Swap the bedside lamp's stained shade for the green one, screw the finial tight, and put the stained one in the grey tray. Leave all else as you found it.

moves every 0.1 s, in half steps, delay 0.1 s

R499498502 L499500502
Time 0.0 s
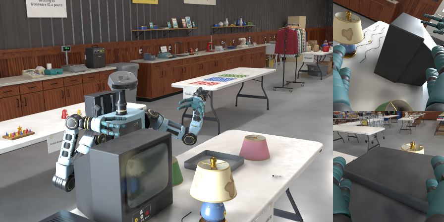C513 R445612681599509491490503400112t519434631i519566631m481566631r481434631e373681690 L531611757466519408409470528112t519566631i519434631m481434631r481566631e533671834

R499496502 L499496502
R499490502e500492500 L499490502e500492500
R499480502e500482500 L498480504e500482500
R498470504e501472503 L498470504e499472502
R497460503e501460503 L498460504e500460500
R497448503e500450500 L499448502e500450500
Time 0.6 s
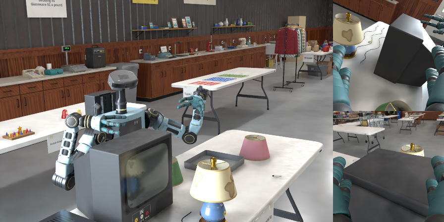C513 R446610681599509491490503400112t519434631i519566631m481566631r481434631e373679690 L531609757466519408409470528112t519566631i519434631m481434631r481566631e533668834

R499438502e497440497 L499438502e503440499
R499432502e497432492 L497432501e503436497
R499432502e497434492 L497434501e503436497
R499438502e500438496 L499438502e501440498
R498442504e500444500 L499442502e500444500
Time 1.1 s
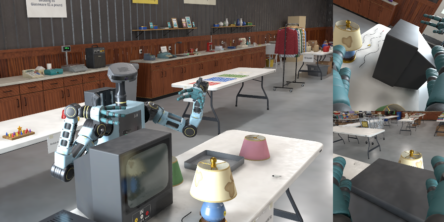C513 R445598681599510491490503401112t519434631i519566631m481566631r481434631e372667689 L531597757466519408409470528112t519566631i519434631m481434631r481566631e534656834

R498442504e500444500 L498442504e500444500
R498442504e500444500 L498442504e500444500
R499444502e500446500 L498444504e500446500
R499446502e499448502 L499446502e500448500
R499444502e500446500 L499444502e500446500
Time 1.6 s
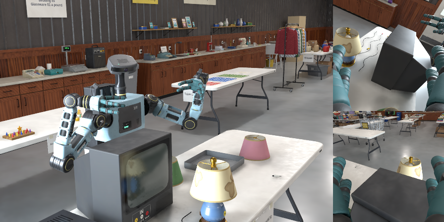C513 R445587681599510491490503400112t519434631i519566631m481566631r481434631e372655689 L531586757466519408409470528112t519566631i519434631m481434631r481566631e534645833

R499444502e500446500 L499444502e500446500
R498446504e502446501 L498446504e500446500
R498444504e500446500 L498444504e500446500
R498444504e499446502 L498446504e500446500
R497442501e500444500 L499442502e500444500
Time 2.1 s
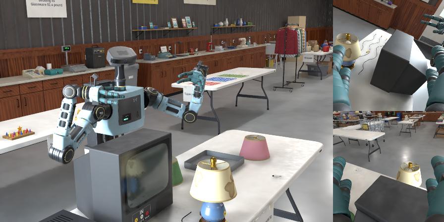C513 R446575681599510491490503401112t519434631i519566631m481566631r481434631e372644689 L531574757466519408409470528112t519566631i519434631m481434631r481566631e534634834

R497444501e499446502 L497446501e498446499
R499444502e499446502 L497444501e500446500
R498444504e500444500 L497444501e500446500
R498444504e500444500 L498444504e500444500
R498444504e500446500 L498444504e500446500
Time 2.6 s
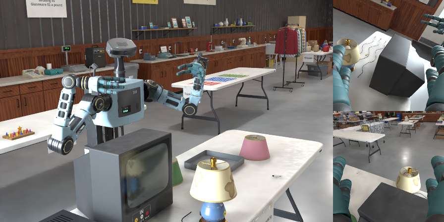C513 R446564681599509491490503401112t519434631i519566631m481566631r481434631e372633689 L531563757466519408409470528112t519566631i519434631m481434631r481566631e534622834

R499444502e500446500 L498444504e500446500
R499444502e500446500 L499444502e500446500
R499444502e500444500 L499444502e501444498
R498444504e500446500 L499444502e500446500
R498444504e500446500 L498446504e500446500
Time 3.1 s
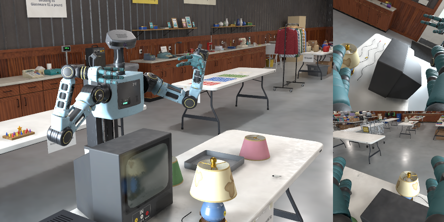C513 R446553681599510491490503400112t519434631i519566631m481566631r481434631e372622689 L531552757466519408409470528112t519566631i519434631m481434631r481566631e534611834

R498448504e501450503 L498448504e497450501
R497456503e502458510 L498456504e495456502
R497466503e502468510 L498466504e495464502
R499476502e501478507 L498478504e497476501
R499488502
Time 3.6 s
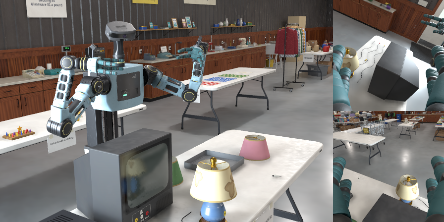C513 R445543681599509491490503400112t519434631i519566631m481566631r481434631e373612690 L531542757466519408409470528112t519566631i519434631m481434631r481566631e533602834

R499494502
L499496502
hold
hold
hold
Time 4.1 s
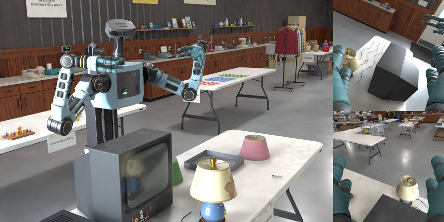C513 R446542681599510491490503400112t519434631i519566631m481566631r481434631e373611690 L531541757466519408409470528112t519566631i519434631m481434631r481566631e533600834

hold
R500498500503500499500
R504500495511498500500e507498494
R512500488520494500500e514498489
R520502480530492500500e525498483
R531506474543490501500e534498478
R542510468553488504500e540496474
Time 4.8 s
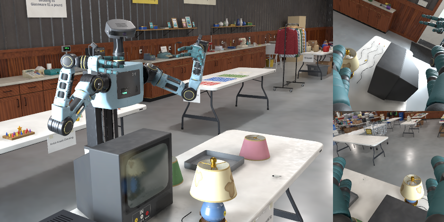C513 R447542679599510494493512401112t519434631i519566631m481566631r481434631e375610689 L531541757466519408409470528112t519566631i519434631m481434631r481566631e533600834

R555516465562486508500e548492471
R569520463570484515500e555486465
R583528464577484523500e563480462
R598538466580486531500e565476461
R611548472583490539500e569470463
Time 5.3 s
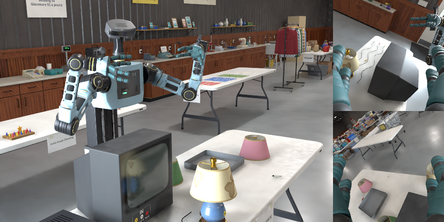C513 R457545672598515508500548412112t519434631i519566631m481566631r481434631e384608682 L531541757466519408409470528112t519566631i519434631m481434631r481566631e533600834

R619560478585494550500e569462463
R625570483583500560500e571454463
R624582487579508569500e570448465
R617594488572518580500
R603604484565528585500e563436471
